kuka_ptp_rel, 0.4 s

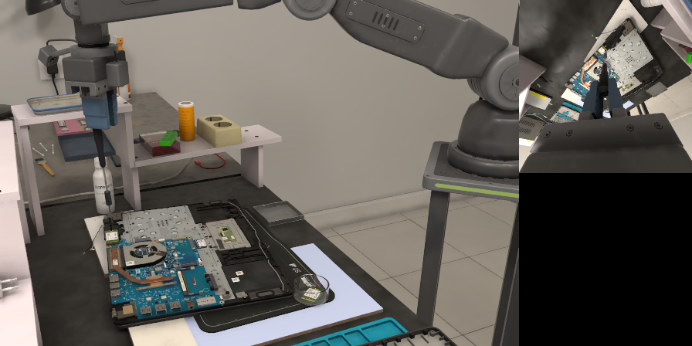R joints -22 63 35 0 82 -162, 591 190 234, 0 0 -100, 8 -100 0, 13. Camera 42 901 477, 34 -87 -36, -93 -36 0

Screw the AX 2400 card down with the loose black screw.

PTP_REL {A1 -0.03, A2 0.16, A3 0.44, A4 0.00, A5 -0.60, A6 0.03}
GRIP(6.7)
